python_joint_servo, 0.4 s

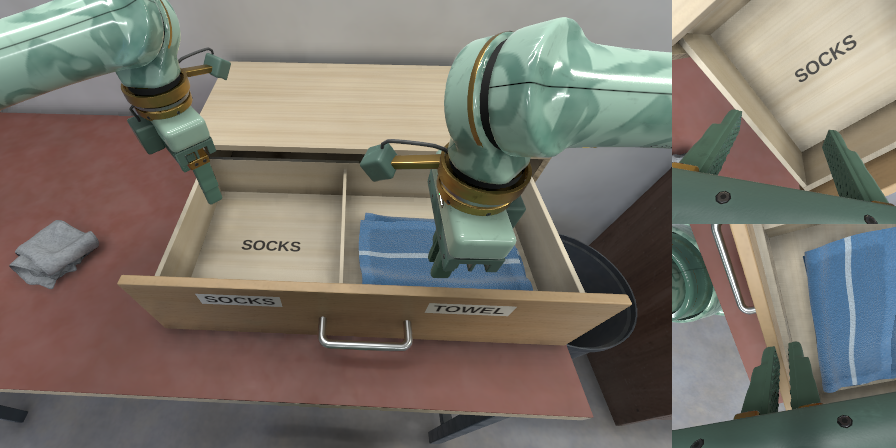R joints 99 37 -84 130 133 -117 44, 356 -120 205, 1 -1 -100, 100 -4 1, 11. L joints 95 42 -83 99 127 -117 46, 508 202 191, 1 0 -100, -77 -64 0, 76. Torso joints 305. Base. Head 0 52. Camera 154 0 533, 62 0 -79, 0 -100 0
right.servo_j([1.729, 0.642, -1.470, 2.262, 2.323, -2.041, 0.772])
right.gripper.move(0.011)
left.servo_j([1.661, 0.728, -1.442, 1.729, 2.217, -2.036, 0.805])
left.gripper.move(0.076)
torso.move(0.305)
base.move(0.000, 0.000, 0.000)
head.move(0.002, 0.907)

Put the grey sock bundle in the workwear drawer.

right.servo_j([1.730, 0.377, -1.539, 2.312, 2.245, -1.951, 1.037])
right.gripper.move(0.000)
left.servo_j([1.636, 0.993, -1.447, 1.721, 2.185, -1.991, 0.842])
left.gripper.move(0.094)
